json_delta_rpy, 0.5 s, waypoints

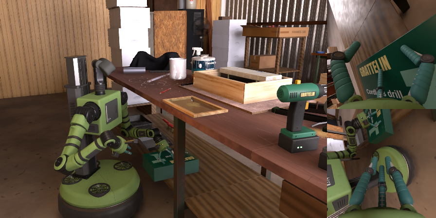R 333 -210 332, 6 78 -62, 78 -43 -46, 22. L 471 149 123, 65 -32 -69, -71 -58 -40, 101. Camera 997 -1496 993, -32 91 -28, 94 33 -1

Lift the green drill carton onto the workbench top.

{"right": {"position": {"x": 7.9, "y": 16.4, "z": -1.4}, "rotation": {"roll": -0.7, "pitch": 0.3, "yaw": -0.5}}, "left": {"position": {"x": -10.2, "y": 5.6, "z": 32.4}, "rotation": {"roll": -1.2, "pitch": 1.5, "yaw": 0.3}, "grip": 0.87}}
